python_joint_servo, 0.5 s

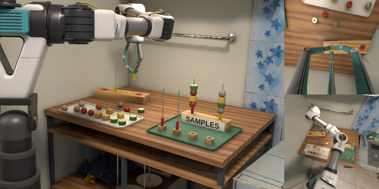R joints 88 52 -78 81 86 -98 -3, 654 -414 172, -1 1 -100, 86 51 -1, 7, tips 0 -9 199, 9 5 199, -9 5 199. Torso joints 327. Base. Camera -1043 -327 501, 96 -7 -26, -7 -100 2
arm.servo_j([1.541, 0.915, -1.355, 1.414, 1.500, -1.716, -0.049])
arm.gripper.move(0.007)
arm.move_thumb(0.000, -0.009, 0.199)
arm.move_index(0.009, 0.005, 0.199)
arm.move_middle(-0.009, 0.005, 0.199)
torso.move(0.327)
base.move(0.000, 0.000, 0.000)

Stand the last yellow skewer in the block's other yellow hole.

arm.servo_j([1.568, 0.685, -1.378, 1.085, 1.454, -1.687, -0.157])
arm.gripper.move(0.000)
arm.move_thumb(0.000, -0.003, 0.197)
arm.move_index(-0.001, 0.000, 0.195)
arm.move_middle(0.001, -0.001, 0.195)
